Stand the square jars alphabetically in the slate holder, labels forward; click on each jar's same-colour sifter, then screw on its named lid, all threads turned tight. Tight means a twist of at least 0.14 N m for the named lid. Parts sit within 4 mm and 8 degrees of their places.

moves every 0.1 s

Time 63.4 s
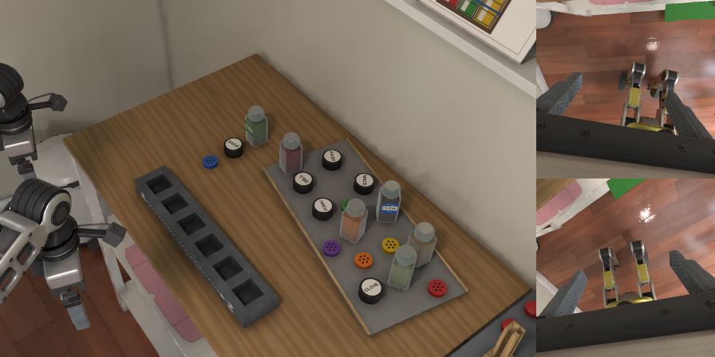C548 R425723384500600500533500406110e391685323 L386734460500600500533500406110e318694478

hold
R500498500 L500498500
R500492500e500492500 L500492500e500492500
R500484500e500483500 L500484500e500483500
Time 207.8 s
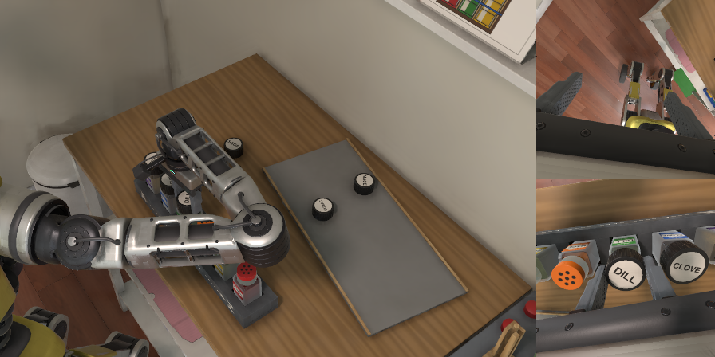C548 R458764466500600500440500580047e498713406 L335707518500600500595500469110e279668475

R500504500500559501500
R500504500500559500500
R500504500500558500500
R500502500500558501500
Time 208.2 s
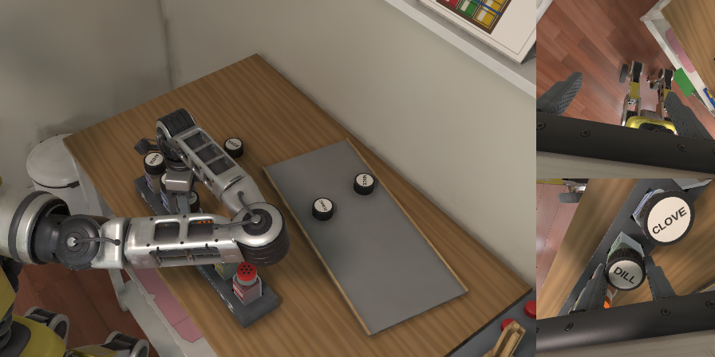C548 R458765466500600500521500598047e498712406 L335707518500600500595500469110e279668475

R500501500500555501500e499497499
R500501500500535500500
R500501500500514500500
hold
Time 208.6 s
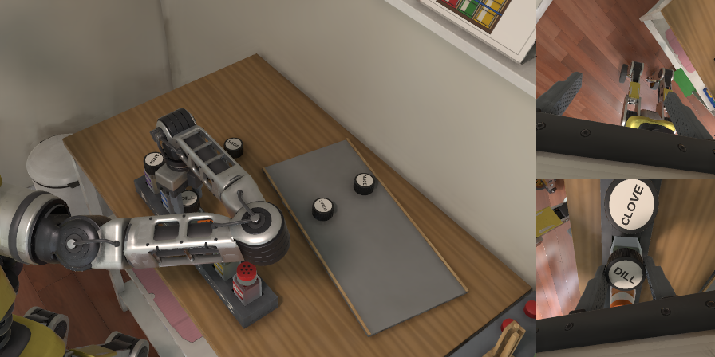C548 R458765466500600500559500580047e497711406 L335707518500600500595500469110e279668475

hold
R500501500500500500510
hold
hold
hold
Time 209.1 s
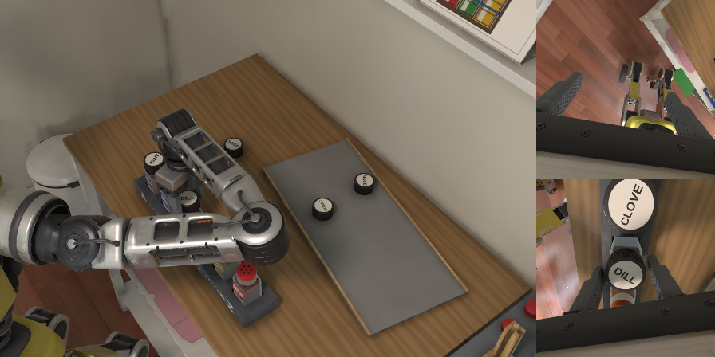C548 R458765466500600500560500580057e498712406 L335707518500600500595500469110e279668475

R500499500500497500500
R500499500500485500500
R500500500500471500500
R500500500500458500500
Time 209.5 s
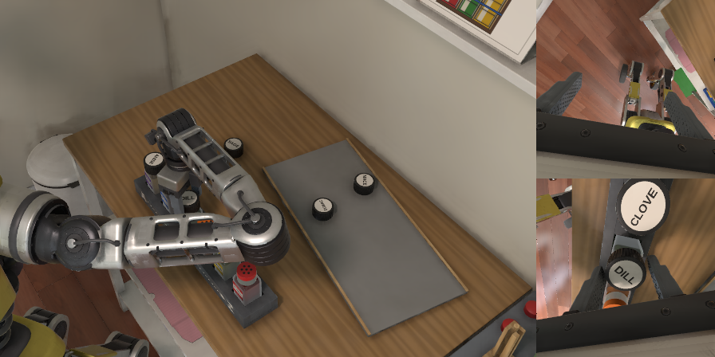C548 R458765466500600500541500591057e498712406 L335707518500600500595500469110e279668475

R500500500500449500500
R500500500500445500500
R500500500500444500500
R500500500500444500500e499498501
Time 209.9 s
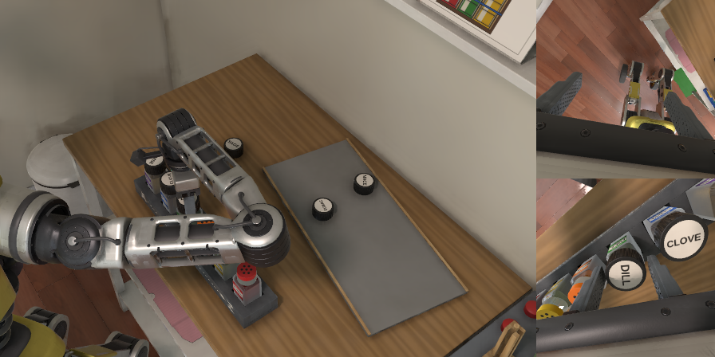C548 R458765466500600500465500594057e498713406 L335707518500600500595500469110e279668475

R500500500500445500500
R500500500500445500500
R500500500500445500500
R500500500500444500500
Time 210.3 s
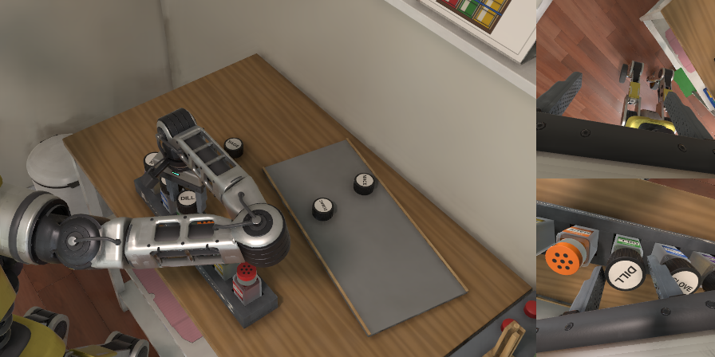C548 R458765466500600500408500539057e498713406 L335707518500600500595500469110e279668475

R500500500500444500500e500499499
R500500500500445500500
R500500501500445500500
R500500500500444500500
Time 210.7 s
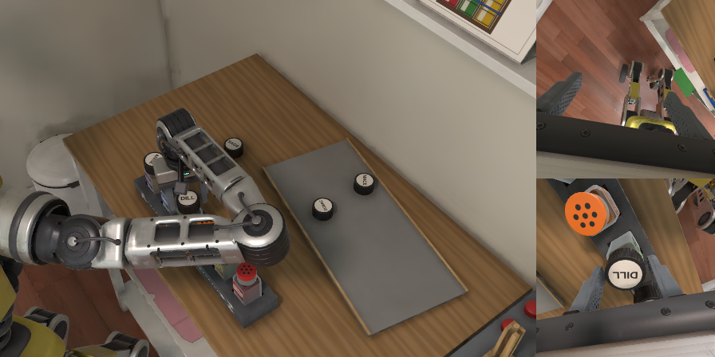C548 R458765466500600500409500459057e498713406 L335707518500600500595500469110e279668475

R500500500500444500500
R500500500500445500500e500498499
R500500500500448500495
R500500500500467500500
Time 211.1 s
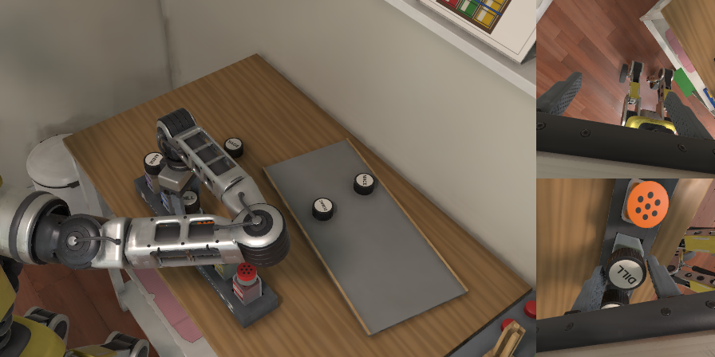C548 R458764466500600500466500406052e498713406 L335707518500600500595500469110e279668475

R500500500500488500495
R500500500
R500500500500500500495
hold
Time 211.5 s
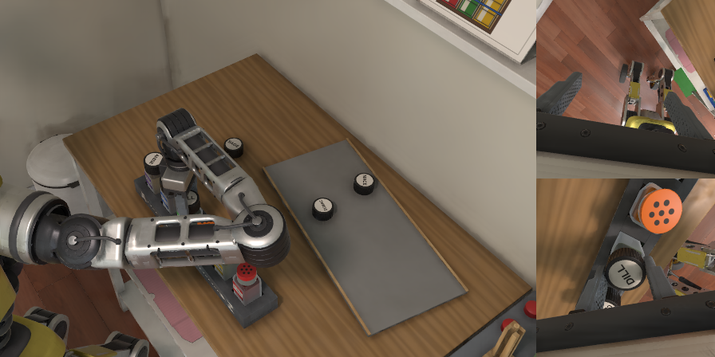C548 R458765466500600500477500403047e498713406 L335707518500600500595500469110e279668475

R500500500500503500500
R500500500500515500500
R500501500500530500500
R500501500500544500500
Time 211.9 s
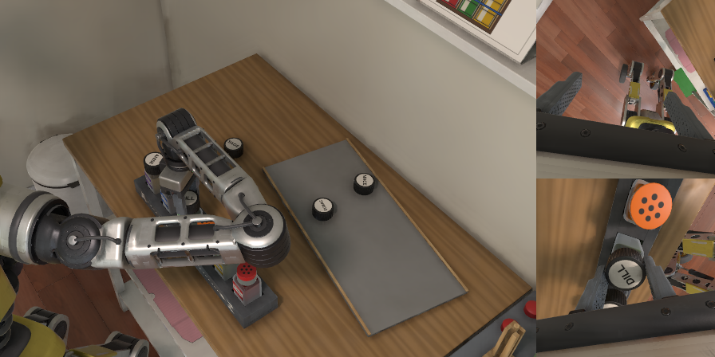C548 R458765466500600500456500410047e498714406 L335707518500600500595500469110e279668475

R500501500500552500500
R500501500500555500500e500497499
R500501500500556500500
R500501500500557500500
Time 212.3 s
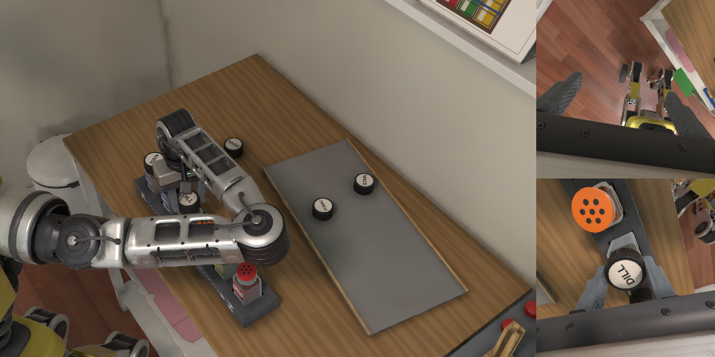C548 R458765466500600500405500468047e498713406 L335707518500600500595500469110e279668475

R500501500500557500500
R500501500500556500500
R500501500500556500500e500497498
R500501500500557500500
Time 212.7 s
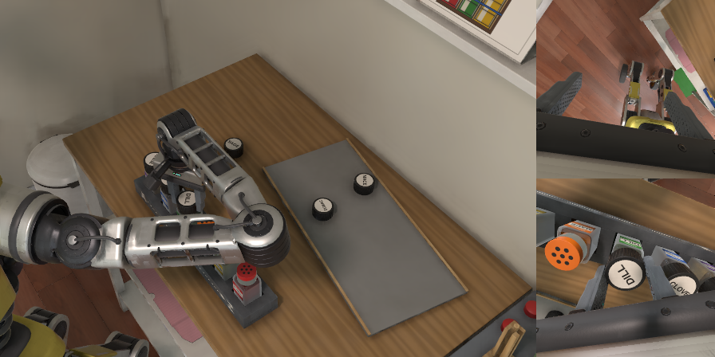C548 R458765466500600500413500549047e498713406 L335707518500600500595500469110e279668475

R500501500500557500500
R500501500500556500500
R500501500500556500500
R500501501500557500500e500498500
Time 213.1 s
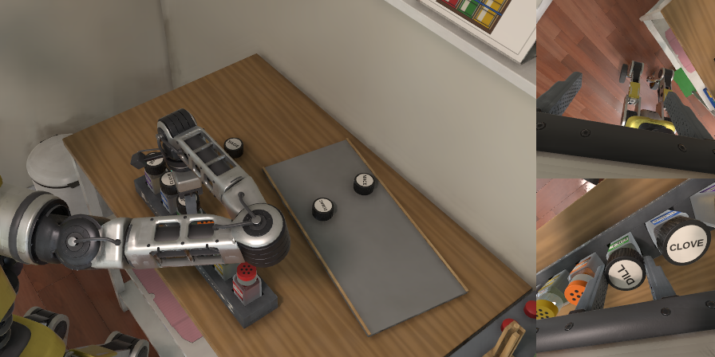C548 R458765466500600500467500594047e498713406 L335707518500600500595500469110e279668475

R500501501500557500500
R500501501500556500500
R500501501501553500500
R500501501501534500500
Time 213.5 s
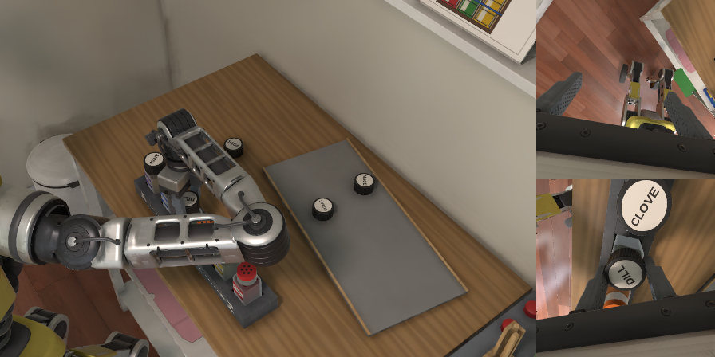C548 R458765466500600499547501589047e498713406 L335707518500600500595500469110e279668475

R500501501501514500500
R500501501500504500500
hold
R500500500500500500500
hold
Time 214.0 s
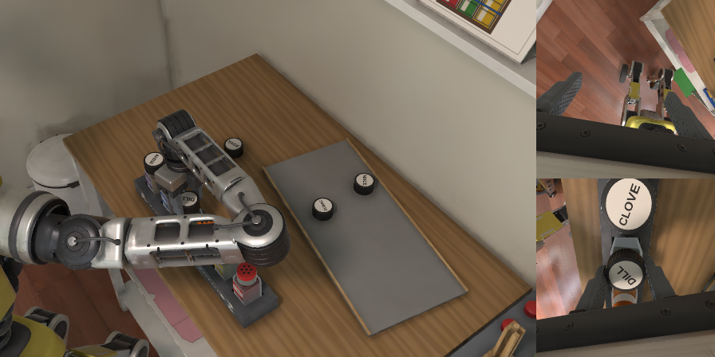C548 R458765466500600500562500578047e498713406 L335707518500600500595500469110e279668475

hold
hold
R500500500500500500510
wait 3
R500499500
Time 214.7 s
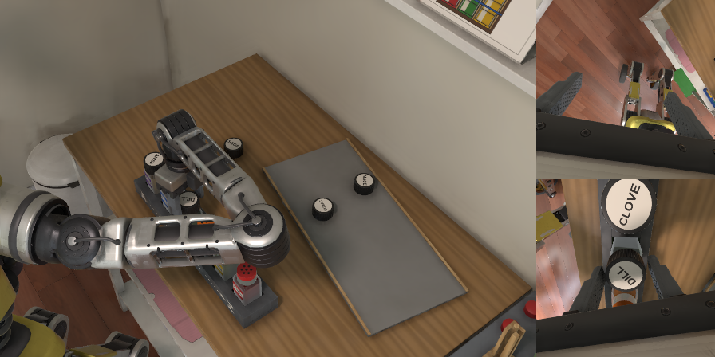C548 R458765466500600500562500578057e498713406 L335707518500600500595500469110e279668475

R501490501500501500500
R503478502500500500500
R515472506500489501500
R531473510501475502500
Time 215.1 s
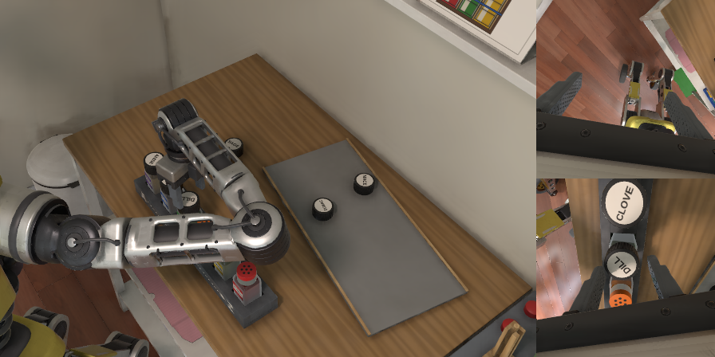C548 R460757467500600500558500581057e498712406 L335707518500600500595500469110e279668475

R540485513501464503500
R543500514501457503500
R542509514501452503500
R540511513500450503500
